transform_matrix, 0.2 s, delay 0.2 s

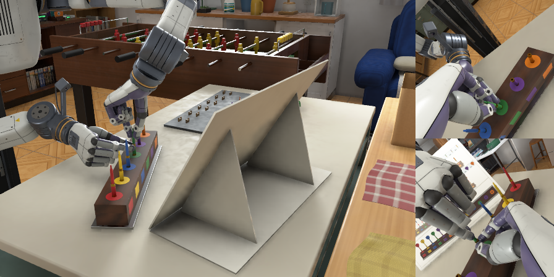R 437 125 74, 62 73 -28, 76 -65 0, 0, tips 15 38 124, 16 53 126, 6 44 65, -10 42 58, -21 41 52. L 442 134 108, 1 0 -100, 98 21 1, 0, tips 17 -37 124, 16 -53 126, 7 -45 63, -10 -43 55, -22 -42 51. Base. Camera 1098 -397 448, -58 71 -40, 78 63 0
right matrix: 0.178 0.762 0.622 0.437 0.212 -0.647 0.732 0.125 0.961 0.001 -0.277 0.074; gripper: 0.000; thumb: 0.015 0.038 0.124; index: 0.016 0.053 0.126; middle: 0.006 0.044 0.065; ring: -0.010 0.042 0.058; little: -0.021 0.041 0.052
left matrix: -0.208 0.978 0.014 0.442 0.978 0.208 -0.001 0.134 -0.004 0.013 -1.000 0.108; gripper: 0.000; thumb: 0.017 -0.037 0.124; index: 0.016 -0.053 0.126; middle: 0.007 -0.045 0.063; ring: -0.010 -0.043 0.055; little: -0.022 -0.042 0.051
base: 0.000 0.000 0.000

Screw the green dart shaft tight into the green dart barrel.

right matrix: 0.178 0.763 0.621 0.438 0.212 -0.646 0.733 0.126 0.961 0.001 -0.277 0.073; thumb: 0.016 0.044 0.123; index: 0.018 0.048 0.124; middle: 0.006 0.044 0.066
left matrix: 0.384 0.923 0.016 0.442 0.923 -0.384 0.008 0.134 0.014 0.012 -1.000 0.108; thumb: 0.016 -0.048 0.121; index: 0.018 -0.045 0.123; ring: -0.010 -0.044 0.055; little: -0.021 -0.041 0.051
